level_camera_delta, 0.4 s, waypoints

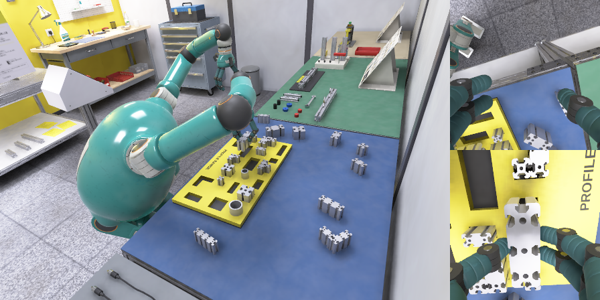R 21 563 944, 0 100 0, -86 0 51, 25, tips 0 -22 145, 12 20 146, -12 20 147. L -31 445 1252, -1 100 0, 78 1 63, 67, tips 0 43 145, 12 -41 147, -12 -41 147. Base. Camera 655, -6 55 84, 99 11 0

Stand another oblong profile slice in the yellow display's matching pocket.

R498523507501499500485t500515494i500489496m500487496 L500499499500500500501t500501500i500500500m500499500 B500500500
